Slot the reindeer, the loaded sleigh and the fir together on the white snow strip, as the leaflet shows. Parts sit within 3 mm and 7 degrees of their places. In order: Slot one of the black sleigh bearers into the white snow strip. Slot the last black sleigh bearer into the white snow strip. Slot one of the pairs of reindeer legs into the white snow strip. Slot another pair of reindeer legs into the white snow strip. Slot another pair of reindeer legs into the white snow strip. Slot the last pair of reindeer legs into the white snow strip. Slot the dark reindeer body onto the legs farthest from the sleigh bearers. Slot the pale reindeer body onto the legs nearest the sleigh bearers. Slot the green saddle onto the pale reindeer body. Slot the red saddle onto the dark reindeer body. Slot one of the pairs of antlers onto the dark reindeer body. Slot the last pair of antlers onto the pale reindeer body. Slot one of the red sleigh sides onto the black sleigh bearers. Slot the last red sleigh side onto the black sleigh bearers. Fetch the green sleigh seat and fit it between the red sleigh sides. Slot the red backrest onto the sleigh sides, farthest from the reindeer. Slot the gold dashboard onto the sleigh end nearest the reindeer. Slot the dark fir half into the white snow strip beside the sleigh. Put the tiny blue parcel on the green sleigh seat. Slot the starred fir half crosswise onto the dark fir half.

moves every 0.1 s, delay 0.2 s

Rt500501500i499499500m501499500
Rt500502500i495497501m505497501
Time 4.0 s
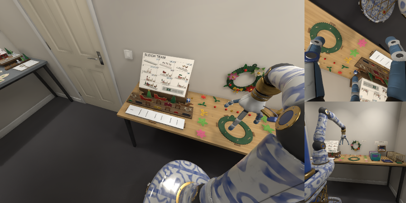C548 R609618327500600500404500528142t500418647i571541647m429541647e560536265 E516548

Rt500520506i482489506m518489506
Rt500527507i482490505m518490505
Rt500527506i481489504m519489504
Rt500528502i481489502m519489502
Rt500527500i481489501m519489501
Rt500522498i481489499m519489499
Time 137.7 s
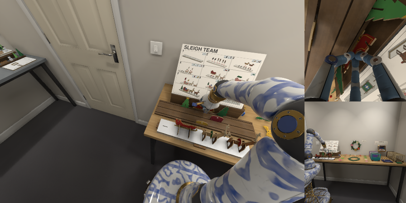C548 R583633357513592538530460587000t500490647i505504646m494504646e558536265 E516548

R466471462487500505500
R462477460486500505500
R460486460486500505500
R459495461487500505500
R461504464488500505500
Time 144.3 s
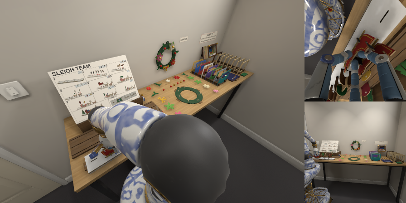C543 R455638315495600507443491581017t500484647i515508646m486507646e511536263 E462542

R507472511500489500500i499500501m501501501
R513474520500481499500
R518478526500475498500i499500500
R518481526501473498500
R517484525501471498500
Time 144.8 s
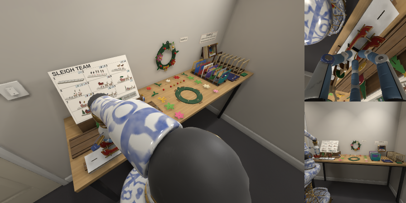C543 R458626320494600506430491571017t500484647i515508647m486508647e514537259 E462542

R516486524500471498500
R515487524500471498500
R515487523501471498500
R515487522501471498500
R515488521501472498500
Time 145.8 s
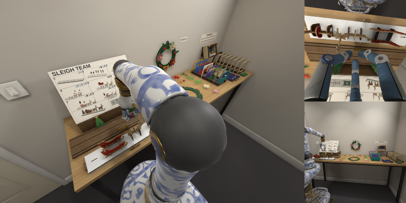C543 R475611344496600501403496476016t500484647i514508647m486508647e513535272 E462542

R517489524501471498500
R517490526501471498500
R518490527500472498500
R518492528500474498500
R518494527501476499500
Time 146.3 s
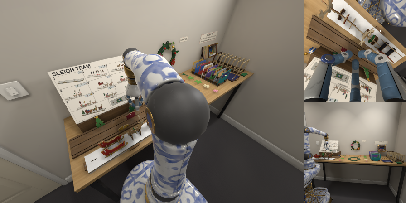C543 R483605356498600500428498430016t500484647i514508647m486508647e512535280 E462542

R515498522501481499500
R511502515501488499500
R505503507500494499500
R501502502500498500500
hold
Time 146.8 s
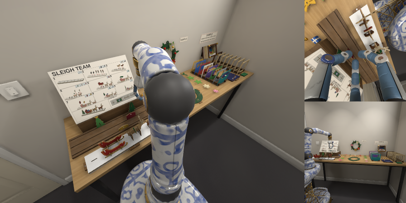C543 R491603368500600500459500409016t500484647i514508647m486508647e510537290 E462542

R500500500
hold
B500499500
B499496500
B499493500
B499490500
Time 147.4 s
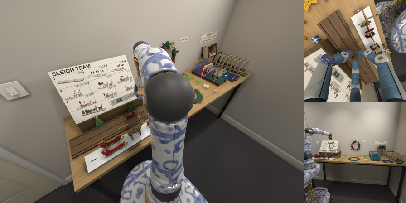C543 R492604369500600500460500408016t500484647i514508647m486508647e510537290 E462542

B498488500
B497485500
B497482500
B497479500
B497477500
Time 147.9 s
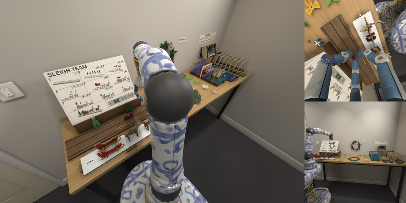C543 R492604369500600500460500408016t500484647i514508647m486508647e510537290 E462542

B496474500
B496472500
B495469500
B495466500
B495464500
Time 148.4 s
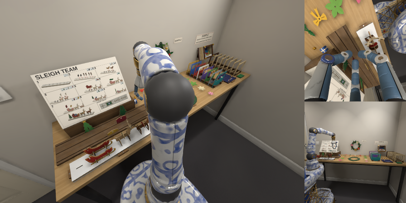C543 R492604369500600500460500408016t500484647i514508647m486508647e510537290 E462542

B495462500
B494459500
B493457500
B493455500
B493453500
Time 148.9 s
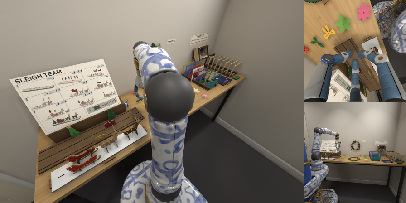C543 R492604369500600500460500408016t500484647i514508647m486508647e510537290 E462542

B493451500
B492450500
B492448500
B492446500
B492445500
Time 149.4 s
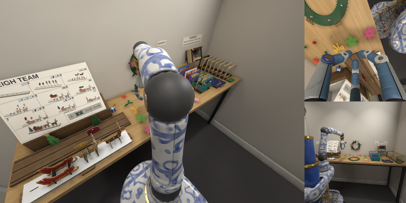C543 R492604369500600500460500408016t500484647i514508647m486508647e510537290 E462542

B491444500
B491443500
B491441500
B492440500
B491439500
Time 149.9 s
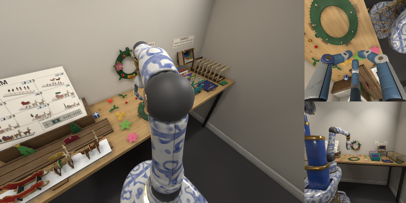C542 R492604369500600500460500408016t500484647i514508647m486508647e510537290 E462542

B491439500
B491439500
B491439500
B491438500
B490438500
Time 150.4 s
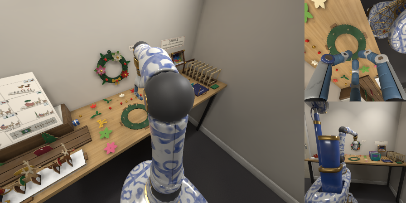C543 R492604369500600500460500408016t500484647i514508647m486508647e510537290 E462542

B491438500
B491438500
B491439500
B490439500
B491439500
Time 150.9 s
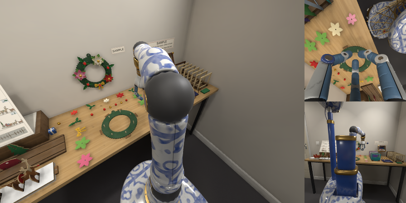C543 R492604369500600500460500408016t500484647i514508647m486508647e510537290 E462542

B491440500
B491441500
B491443500
B492443500
B492444500
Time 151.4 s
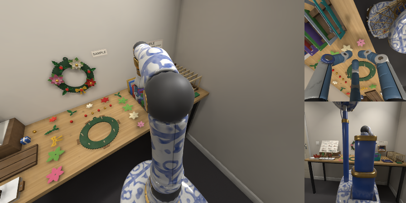C543 R492604369500600500460500408016t500484647i514508647m486508647e510537290 E462542

B492446500
B492448500
B492450500
B493451500
B493452500
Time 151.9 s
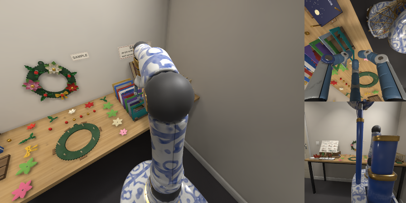C543 R492604369500600500460500408016t500484647i514508647m486508647e509537290 E462542

B493454500
B493456500
B494459500
B494460500
B495463500
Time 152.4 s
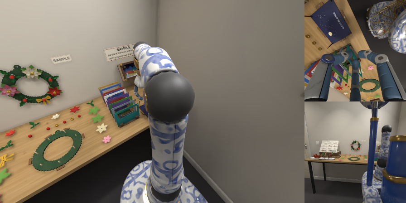C543 R492604369500600500460500408016t500484647i514508647m486508647e510537290 E462542

B495465500
B495468500
B495471500
B496473500
B497476500
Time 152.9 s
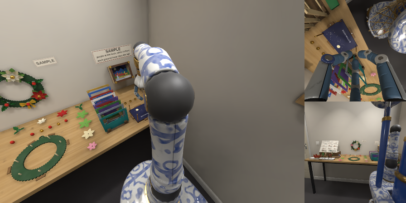C543 R492604369500600500460500408016t500484647i514508647m486508647e510537290 E462542

B497478500
B497481500
B497484500
B498487500
B499489500
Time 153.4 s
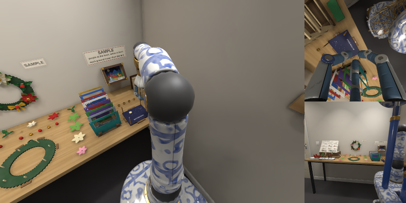C543 R492604369500600500460500408016t500484647i514508647m486508647e509537290 E462542

B499492500
B499495500
hold
hold
hold
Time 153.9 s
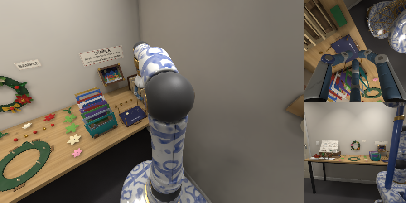C543 R492604369500600500460500408016t500484647i514508647m486508647e510537290 E462542

R503499502t500495500i505503500m495502500
R506499504t500490500i509506500m490505500
R511505507t500485500i514508500m486508500
R516513510500501500500t500483500i516509500m484509500
R521523514t500482500i517509500m484510500
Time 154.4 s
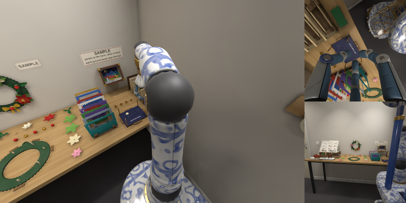C543 R493603370500600500460500408024t500479647i517510646m483510647e510537291 E462542

R525530516500502500500t500482500i517509500m484510500
R528536518501502500500t500482500i516510500m484510500
R530541519501502500500t500482500i516510500m483509500
R528541518501502500500t500486500i513508500m487507500
R525540516501502499500t500492499
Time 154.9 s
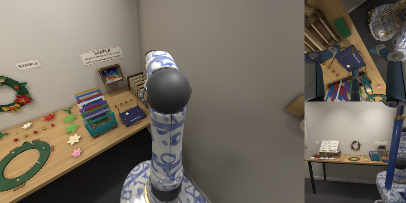C543 R504616377500600499458499409078t500452647i541523647m460524647e510539298 E462542

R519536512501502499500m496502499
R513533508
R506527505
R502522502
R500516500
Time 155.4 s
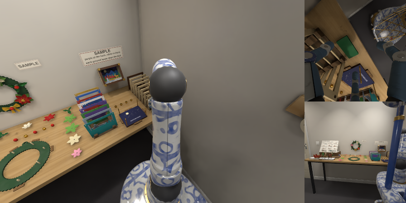C543 R516636384500600499455500411107t500438646i553531647m447531647e511543310 E462542

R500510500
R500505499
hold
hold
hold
